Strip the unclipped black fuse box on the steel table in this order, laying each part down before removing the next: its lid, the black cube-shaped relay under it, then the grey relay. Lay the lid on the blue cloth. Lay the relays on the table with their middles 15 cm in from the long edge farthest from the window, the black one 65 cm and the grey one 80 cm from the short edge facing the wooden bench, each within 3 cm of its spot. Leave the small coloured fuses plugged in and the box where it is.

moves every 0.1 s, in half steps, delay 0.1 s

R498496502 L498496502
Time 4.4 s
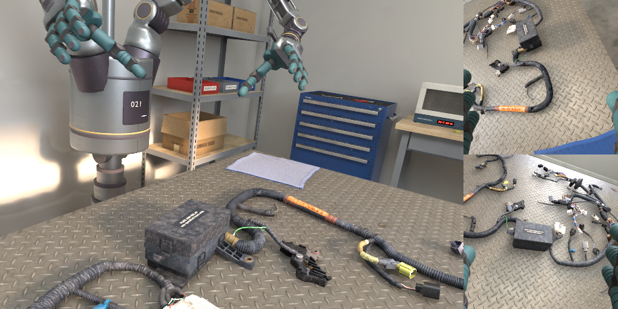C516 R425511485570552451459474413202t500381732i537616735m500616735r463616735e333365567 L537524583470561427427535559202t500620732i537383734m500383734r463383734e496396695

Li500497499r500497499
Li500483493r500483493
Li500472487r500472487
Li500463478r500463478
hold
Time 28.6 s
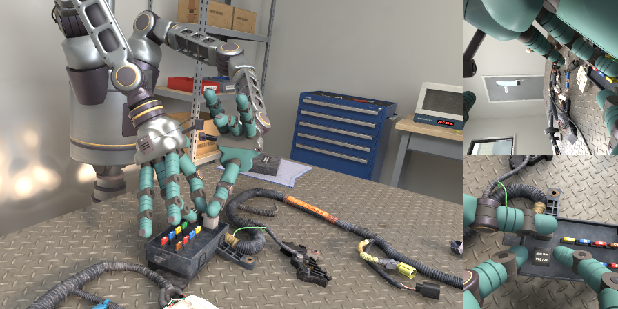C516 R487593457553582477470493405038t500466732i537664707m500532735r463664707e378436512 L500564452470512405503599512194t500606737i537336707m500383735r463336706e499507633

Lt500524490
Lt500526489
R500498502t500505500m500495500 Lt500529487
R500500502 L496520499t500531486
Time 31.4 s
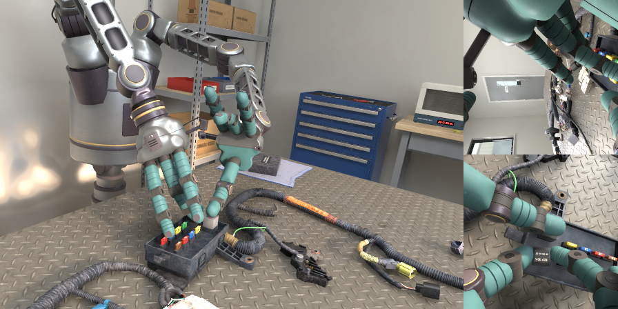C516 R487593458551582476487479403020t500475731i537638727m500524734r463625732e379436512 L499563451470512405502599511200t500611734i537336707m500383735r463336706e499507633

R503472504499520494500e442536476
R503470504499528496500 L498536502t500541478
R502470502499524496500
Lt500541478
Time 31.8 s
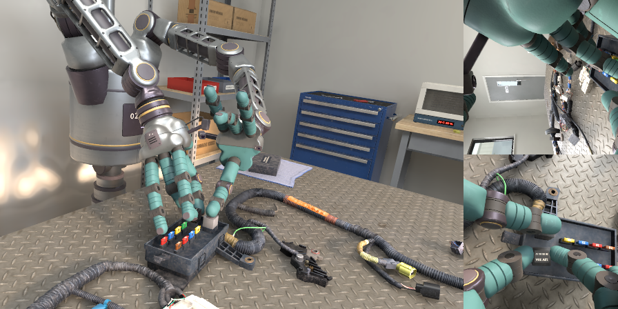C516 R487592458548582468472479406020t500475731i537638727m500524735r463625732e368444507 L499563451470511405502599511201t500612734i537336707m500383735r463336706e499507632

L498536502
Lt500541478
R502502500 L498540502t500540477
Lt500541477
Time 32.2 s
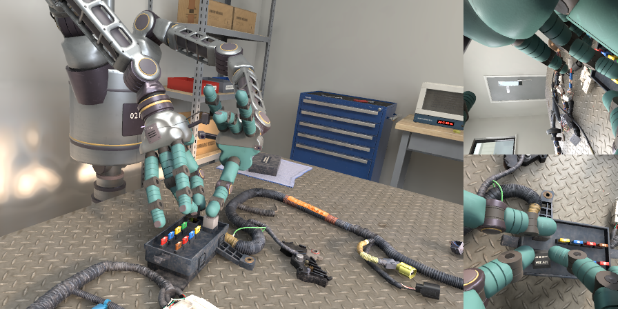C516 R487590458548581466470479407020t500476731i537638727m500524735r463625732e366444507 L499562451470511405502599510202t500614734i537336707m500383735r463336706e499507632

hold
Rt500532485m500449472r500499500 Lt500542476
R500500502504498499500t500529486m500452474 L498540502t500542476
R498500500508496497500t500528487m500454476
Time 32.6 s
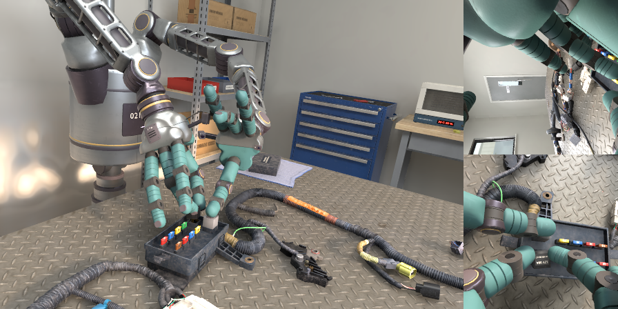C516 R487589458548581466470479407019t500476731i537638727m500523734r463624732e365444506 L499562451470511405502599511202t500614734i537336707m500383735r463336706e499507632

R498498500510494497500t500527488m500456477 Lt500543476
R498496500512492496500t500526488m500456478e522478511 L498536502t500543475
R500496502512492496500m500457478 L499528504t500543475
R497490505510494497500t500525489 L501518504
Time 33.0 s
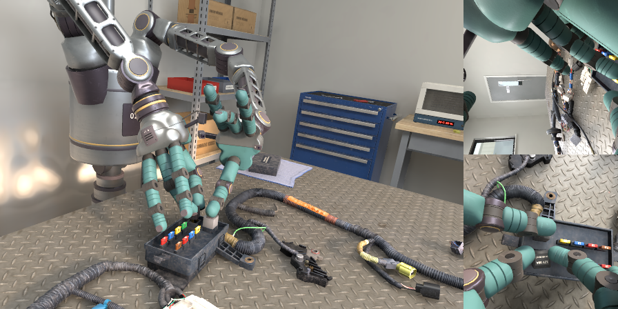C516 R487589457551582473473486405019t500476731i537638727m500524734r463624732e367441508 L499562451470511405502599510202t500616733i537336707m500383735r463336706e499507632

R483478510m500458479 L501508504e493502495
R462466519t500521491m500465483 L501500506e497498494
R441462528t500516494m500466483e453460513 L499494508t500535478
R434472546t500511496m500469485e426482502 L504492512t500530481
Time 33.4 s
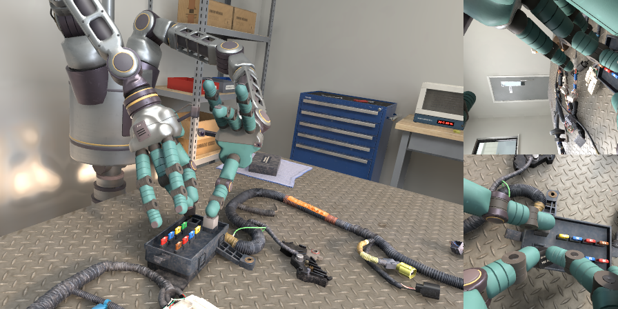C516 R482585458553582477475489404007t500484727i537638727m500520734r463624732e366435510 L498559450470508405502600508202t500628728i537336707m500383735r463336706e499506632

R450486560502500500500t500507498i500504497m500474487e418510491 L506490511t500525484
R469498569t500504499m500479490 L508492511t500519488
R489504580t500501500m500484492 L513494508t500513492
R501506595504500499500t500500501m500486494 L527500504t500507496
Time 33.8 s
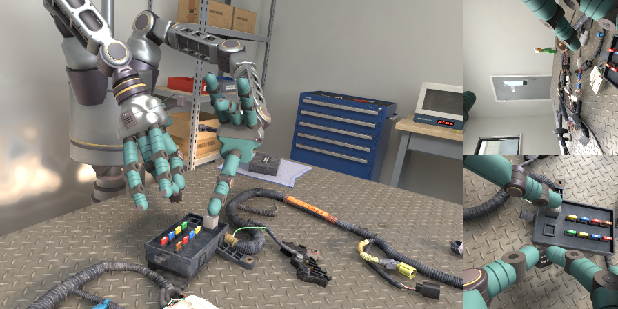C516 R473582469553582476475489404009t500483729i537636728m500520734r463624732e350434510 L499556451470508405502600507202t500640721i537336707m500383735r463336706e500505634

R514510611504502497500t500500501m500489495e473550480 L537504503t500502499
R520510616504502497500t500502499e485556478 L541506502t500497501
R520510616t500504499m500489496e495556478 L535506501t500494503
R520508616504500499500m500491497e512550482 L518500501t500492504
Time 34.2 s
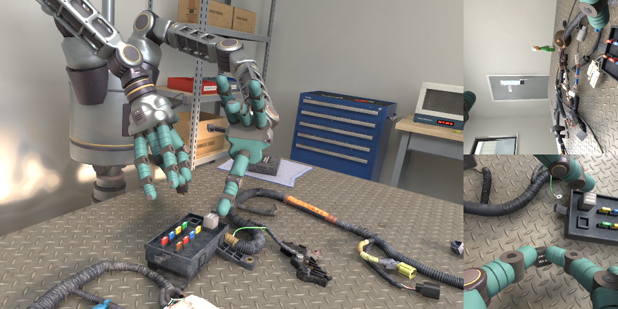C516 R476584491553582476473490404011t500479730i537635729m500519734r463624732e343442507 L506556451470510405502600510202t500638723i537336707m500383735r463336706e499503631

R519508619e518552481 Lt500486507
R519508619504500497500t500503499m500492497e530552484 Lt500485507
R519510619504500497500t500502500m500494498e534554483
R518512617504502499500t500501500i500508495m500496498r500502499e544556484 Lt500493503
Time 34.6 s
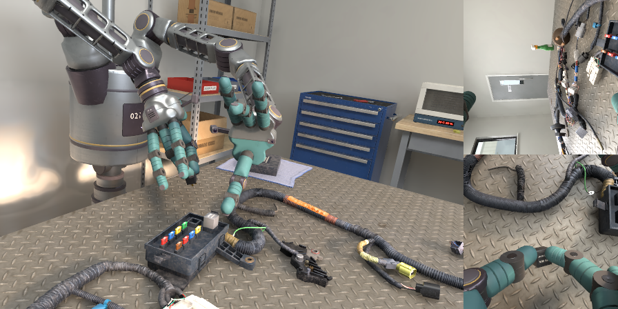C516 R479586514553581477472491405011t500479730i537635729m500519734r463624732e345452503 L507556450470510405503599510202t500624729i537336707m500383735r463336706e498503630

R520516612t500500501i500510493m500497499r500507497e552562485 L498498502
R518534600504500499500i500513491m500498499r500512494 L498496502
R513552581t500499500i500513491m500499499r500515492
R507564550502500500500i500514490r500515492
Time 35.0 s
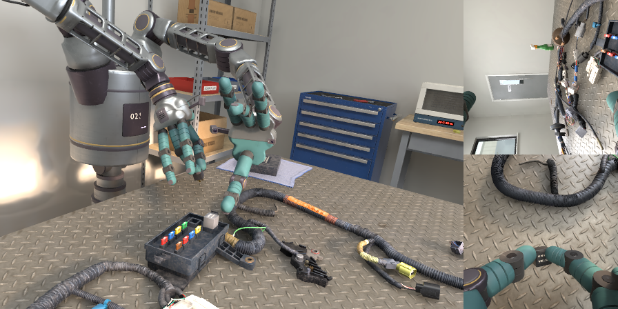C516 R483592535553582477470493405013t500478732i537640725m500519734r463632728e355464500 L507557450470510405503599510202t500620731i537336707m500383735r463336706e498503630

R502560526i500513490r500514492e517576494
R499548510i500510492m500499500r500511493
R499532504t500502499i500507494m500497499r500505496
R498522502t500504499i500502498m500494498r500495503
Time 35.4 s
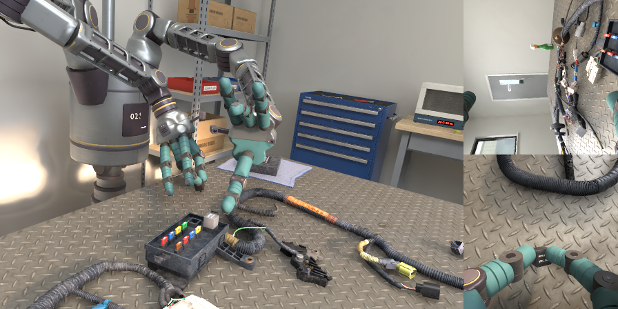C516 R484603539553581477470493405014t500477731i537651718m500520734r463649719e360479499 L507557450470511405503599510202t500620731i537336707m500383735r463336706e498503630

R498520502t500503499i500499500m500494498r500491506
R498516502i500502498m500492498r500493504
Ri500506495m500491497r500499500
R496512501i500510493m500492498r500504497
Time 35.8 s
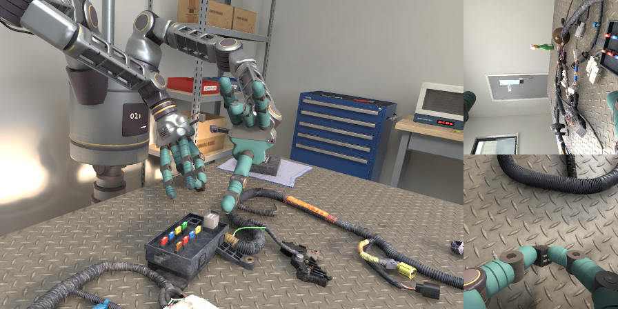C516 R484605540554581478471493405015t500479730i537644723m500523735r463641723e360481499 L507557451470510405503599510202t500620731i537336707m500383735r463336706e498503630

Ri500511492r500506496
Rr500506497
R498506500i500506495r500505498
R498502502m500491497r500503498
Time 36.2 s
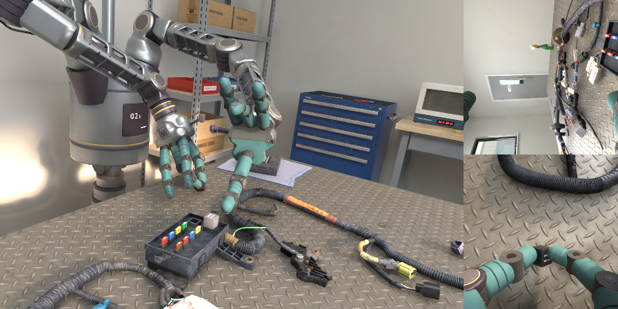C516 R484605540554581478471494405015t500479730i537654716m500523735r463648719e360481499 L507557450470510405503599510202t500620731i537336707m500383735r463336706e498503630

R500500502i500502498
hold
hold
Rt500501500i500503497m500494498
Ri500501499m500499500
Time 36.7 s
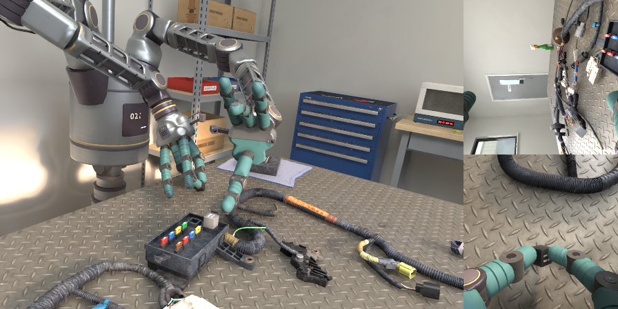C516 R484605540553582478470494405016t500479730i537651718m500523735r463650718e361480499 L507557450470510405503599510202t500620731i537336707m500383735r463336706e498503630

Rt500499500i500501499m500501500r500499501
Rt500498500m500502500
Rt500497500m500502500
Rt500496500m500502499
